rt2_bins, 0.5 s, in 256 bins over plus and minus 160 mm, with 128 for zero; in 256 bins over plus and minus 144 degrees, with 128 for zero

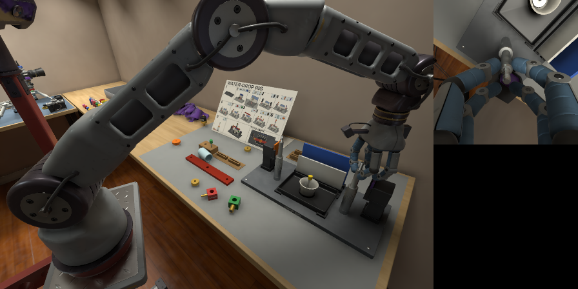R 994 -164 935, 1 0 -100, 45 89 1, 12, tips 18 -13 147, 18 15 147, -18 12 147, -18 -14 146. Base. Camera 489 -401 1291, 30 80 -52, 92 -38 -6

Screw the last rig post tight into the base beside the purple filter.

0 129 130 128 128 128 138 227 128 125 128 128 131 128 128 124 128 128 135 129 128 128 128
